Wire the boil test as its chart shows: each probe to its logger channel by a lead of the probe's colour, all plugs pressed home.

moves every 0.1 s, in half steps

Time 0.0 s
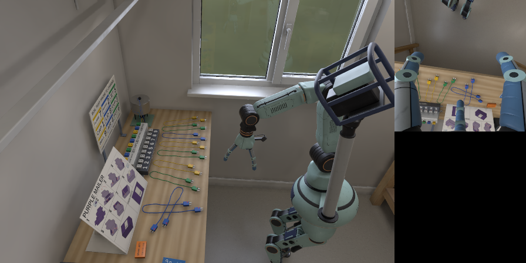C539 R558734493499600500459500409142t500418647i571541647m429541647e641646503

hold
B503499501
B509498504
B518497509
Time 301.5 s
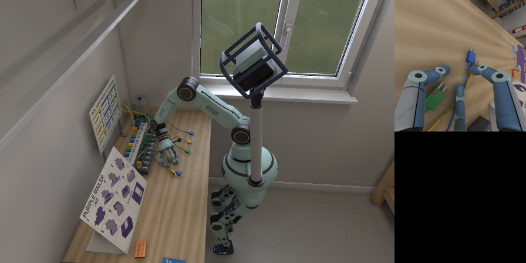C539 R467797544538567436442463427044t500469647i526515647m474515647e491685568

R494500517
R496500524
R496500524
R492500523
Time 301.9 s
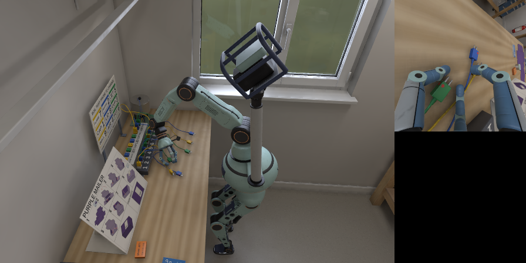C539 R466797548538567436442463428044t500469647i526515647m474515647e491686570

R490500524
R487502525
R488502521
R490500518
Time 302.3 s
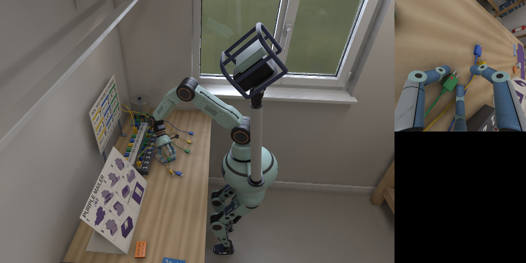C539 R463797553538567436442463428044t500470647i526515647m474515647e491688573

R492500516
hold
hold
R500500500
hold
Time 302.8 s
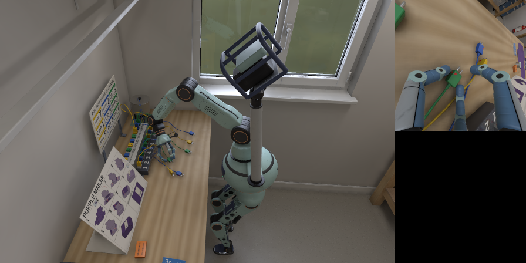C539 R462797555538567436442463427044t500470647i526515647m474515647e490689574

hold
R497502503500490500500t500502499i498499499m501499499
R494504504500482500500t500505498i494496497m506497498
R494504504500486500500t500505500i495497500m504498500
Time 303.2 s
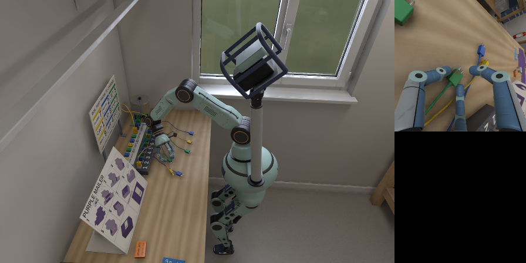C539 R462797556542567438447463424041t500472646i524514646m475514646e489691573

R497504503
Rt500502501m502499501
Rt500503500i496498499m504498499
Rt500507498i490494496m510494496
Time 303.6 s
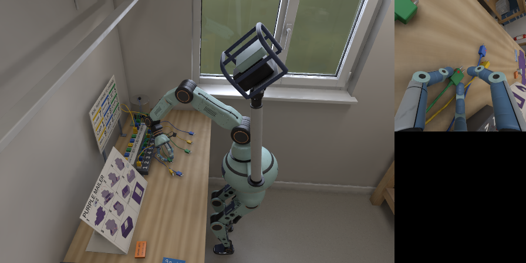C539 R462798556543567439449463423030t500477646i520511646m480512646e489692573

Rt500511496i485492493m515491494
Rt500510496
Rt500508497i495497498m508494497
Rt500508497i499499500m507492496
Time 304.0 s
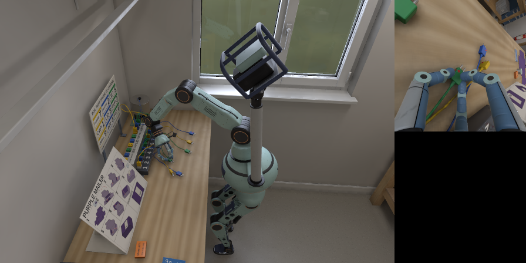C539 R462798556543567439449463423015t500480645i508505641m487512645e489692573

Rt500509497i500500501
Ri499499500m507491496
Ri498499500m508491496
Rt500510496i498499499
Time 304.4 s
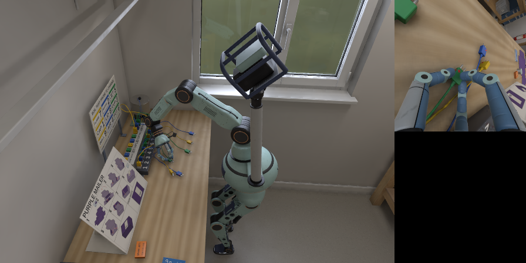C539 R462798556543567439449463423014t500480646i507504641m487513645e489692573

Ri498499499m509490495
Rt500511496i498499499
Ri498499499m509488494
Ri498499499m509488494
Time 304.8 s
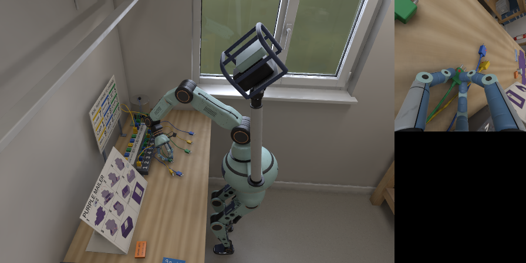C539 R462798556543567439449463423012t500481646i505503640m488514645e489692573

Rt500511495i498499499m510487494
Rt500512495
Ri498499499m510487493
R499496502t500513495i497498499m511487493
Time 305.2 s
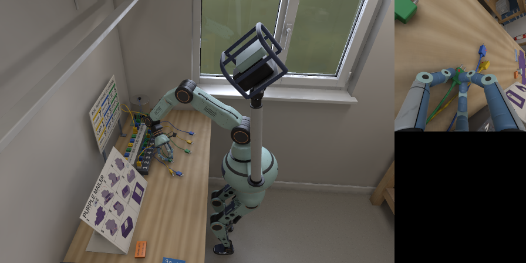C539 R462798556543567439449463423011t500481646i504502640m489514645e489692573

R497488501t500513494m511486492
R497468503502502501500
R495450507506510500500
R488430517520528498500
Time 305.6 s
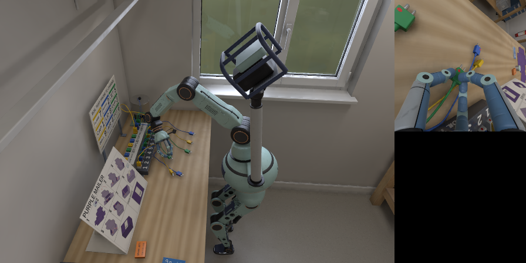C539 R460790557539569440444466424011t500481646i504502640m489514645e491687573

R478418528529546495500
R470412538535562495500
R466414543537572496500
R463414545535578497500
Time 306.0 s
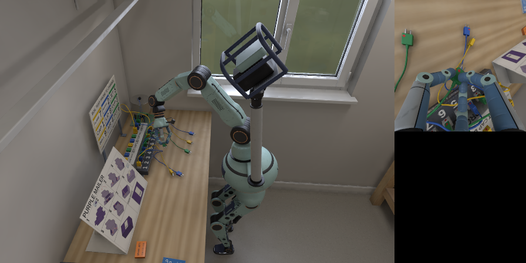C539 R453771566513584447413485454011t500481646i504502640m489514645e506669571

R462414544532578498500
R452428541534558499500
R439444536539534497500
R424466529552504490500
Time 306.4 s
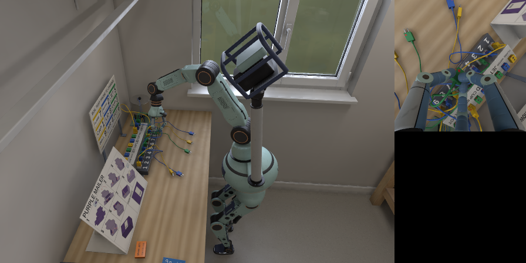C539 R441757575498595470401494485011t500481646i504502640m489514645e516660565

R413484525562484485500
R406494520571478484500
R406496520576480488500
R409498519579486493500
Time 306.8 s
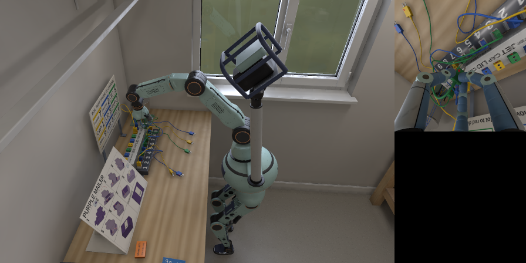C539 R422755582509597522405514474011t500481646i504502640m489514645e501671558

R416504516577490499500
R422522505568492500500
R434540496553494499500
R454552493534498501500
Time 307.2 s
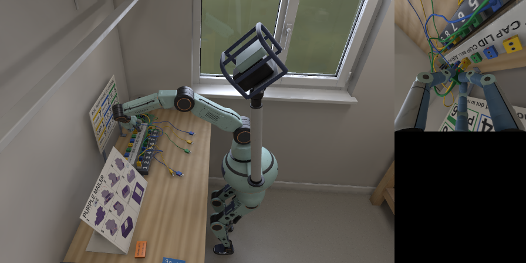C539 R406759583507579561405525479011t500481646i504502640m489514645e487688548

R475552492515498501500
R491538495506498500500t500512495i499500500m510487494
R498522499t500510496i501501501m507488495
R500510500
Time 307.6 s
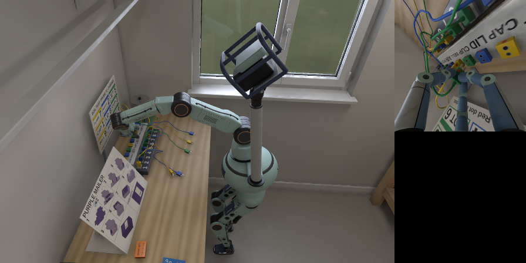C539 R404766583507576564405525480011t500481646i504502640m489514646e483695546

hold
Ri500501500
hold
Ri498500499m509488494
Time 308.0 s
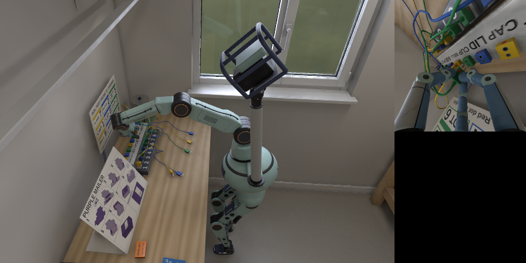C539 R404766583507576564405525480012t500481646i505503641m489514646e483695546

R500504500501504504500i498499499
R500508500499506508500t500511495m509487494
R499508502501506511500i498499499
R499508502501508509500t500512495m510487493
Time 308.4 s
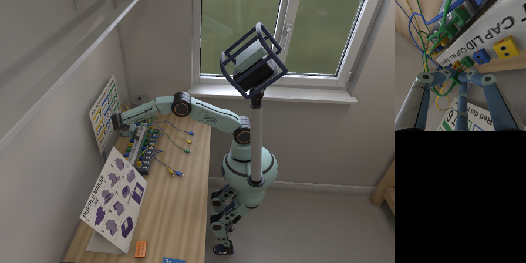C539 R404768583505577564403520484012t500481646i504503641m489514646e484694546

R500508500500506506500i497499499
R500508500
R500506500i497498498m511487493
R500508500
